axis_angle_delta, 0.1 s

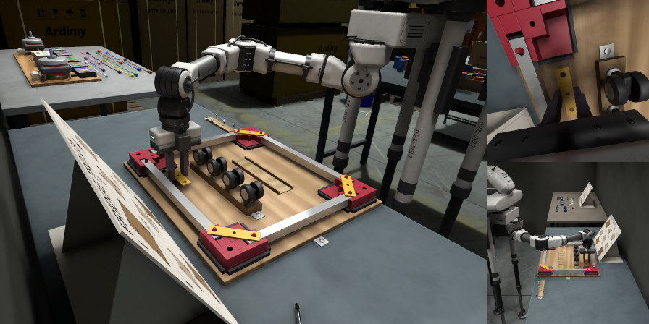R 795 59 24, 0 0 -100, -96 -28 0, 23. Base. Camera 917 778 420, -34 -83 -45, -93 36 5

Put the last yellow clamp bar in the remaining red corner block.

position: 1.0 -2.2 3.4; rotation: 0.00 0.00 -1.00 10.0; gripper: 0.0
base: 0.0 0.0 0.0
